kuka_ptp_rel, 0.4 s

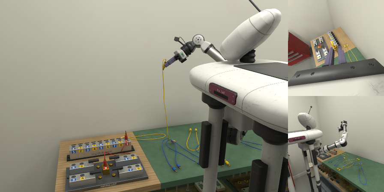R joints 52 105 -53 86 129 -77 -24, 753 96 534, 24 78 -59, 96 -29 1, 13. Torso joints 668. Base. Camera -588 589 774, 93 -24 -29, -26 -96 -2

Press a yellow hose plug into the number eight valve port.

PTP_REL {A1 4.32, A2 -2.01, A3 4.73, A4 7.95, A5 -1.32, A6 15.24, A7 9.00}
GRIP(0.0)
SET_torso({t1 -1.8})
